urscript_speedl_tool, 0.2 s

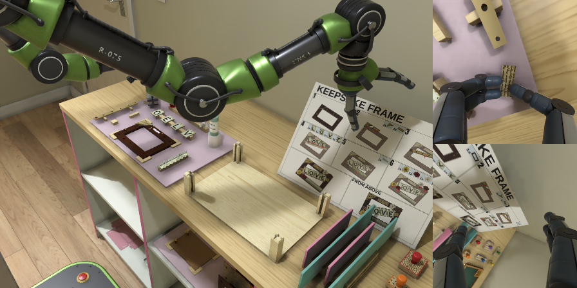R 383 442 757, 69 71 16, 69 -71 16, 126, tips 0 -75 146, 12 74 147, -12 74 147. L -250 756 1300, 0 100 0, -24 0 97, 10, tips 0 15 129, 12 -12 131, -12 -12 131. Base. Camera 769, 0 60 80, 100 -1 0

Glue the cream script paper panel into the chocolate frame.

speedl(in_tool([0.000, 0.000, 0.000, 0.00, 0.00, 0.00]), a=5) # right
rq_move(0) # right
set_thumb([0.000, 0.000, 0.000]) # right
set_index([0.000, 0.000, 0.000]) # right
set_middle([0.000, 0.000, 0.000]) # right
speedl(in_tool([0.000, -0.052, -0.083, 0.00, 0.01, 0.11]), a=5) # left
rq_move(255) # left
set_thumb([0.000, 0.000, 0.000]) # left
set_index([0.000, 0.000, 0.000]) # left
set_middle([0.000, 0.000, 0.000]) # left
set_base([0.000, 0.000, 0.00])
